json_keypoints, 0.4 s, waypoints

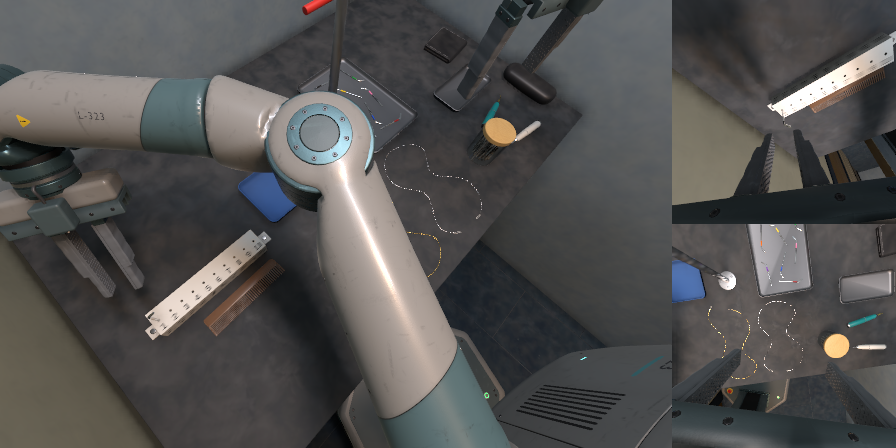R 550 -156 304, 0 0 -100, 0 -100 0, 128. L 555 488 146, -55 9 -83, -16 -99 0, 30. Camera 334 293 644, 30 -26 -92, -48 -87 9
{"right": {"points": [550.1, -155.6, 424.1, 549.9, -81.7, 304.1, 549.9, -229.7, 304.2]}, "left": {"points": [621.3, 477.6, 245.1, 550.9, 463.6, 145.8, 558.9, 512.6, 145.6]}}

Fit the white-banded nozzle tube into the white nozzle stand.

{"right": {"points": [550.4, -155.7, 423.8, 550.2, -81.8, 303.7, 550.2, -229.8, 303.8]}, "left": {"points": [624.8, 477.2, 254.6, 554.3, 463.0, 155.4, 562.2, 512.0, 155.2]}}
